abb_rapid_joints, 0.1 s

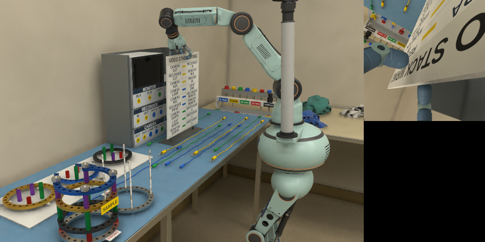R joints -24 28 60 -35 103 21, 520 79 424, -1 -59 -80, 100 0 -1, 38, tips 0 -27 133, 24 14 132, -23 14 132. Torso joints 316. Base. Camera -363 1648 606, 47 -84 -28, -87 -49 0
MoveAbsJ [-24.4,28.0,60.1,-35.3,102.9,20.8], vmax, fine, tool0;
g_MoveTo 38.4;
Set_thumb [0.0,-26.9,132.8];
Set_index [23.5,13.8,132.5];
Set_middle [-23.5,13.9,132.5];
Set_torso [316.5];
Set_base [0.0,0.0,0.0];

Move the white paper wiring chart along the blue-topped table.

g_MoveTo 31.5;
Set_thumb [0.0,-22.0,132.8];
Set_index [19.5,10.8,132.5];
Set_middle [-19.5,10.9,132.5];
Set_base [-0.1,0.0,0.0];
